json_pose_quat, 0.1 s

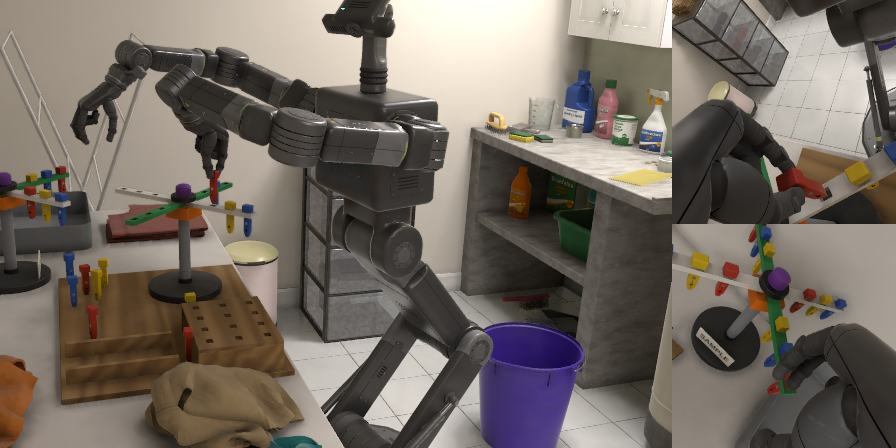R 528 -435 1124, 0 0 -100, 100 0 0, 44, tips 15 18 124, 24 76 126, 6 76 125, -10 40 66, -22 39 60. L 377 -57 1111, 1 0 -100, 84 54 1, 3, tips 15 -33 124, 17 -59 126, 6 -45 63, -10 -42 56, -22 -41 51. Base. Camera 1043 1523 1542, -51 -81 -30, -85 52 4
{"right": {"position": [0.528, -0.435, 1.124], "rotation": [0.001, -0.706, -0.708, -0.001], "gripper": 0.044, "thumb": [0.015, 0.018, 0.124], "index": [0.024, 0.076, 0.126], "middle": [0.006, 0.076, 0.125], "ring": [-0.010, 0.040, 0.066], "little": [-0.022, 0.039, 0.060]}, "left": {"position": [0.377, -0.057, 1.111], "rotation": [0.004, 0.478, 0.878, 0.000], "gripper": 0.003, "thumb": [0.015, -0.033, 0.124], "index": [0.017, -0.059, 0.126], "middle": [0.006, -0.045, 0.063], "ring": [-0.010, -0.042, 0.056], "little": [-0.022, -0.041, 0.051]}, "base": [0.000, 0.000, 0.000]}

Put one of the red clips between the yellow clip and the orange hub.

{"right": {"thumb": [0.015, 0.017, 0.125], "index": [0.024, 0.077, 0.126], "middle": [0.006, 0.077, 0.125], "little": [-0.021, 0.039, 0.059]}, "left": {"position": [0.378, -0.057, 1.108], "rotation": [0.005, 0.459, 0.888, -0.008], "gripper": 0.000, "thumb": [0.017, -0.050, 0.118], "index": [0.019, -0.042, 0.119], "middle": [0.006, -0.044, 0.063], "little": [-0.021, -0.041, 0.051]}}
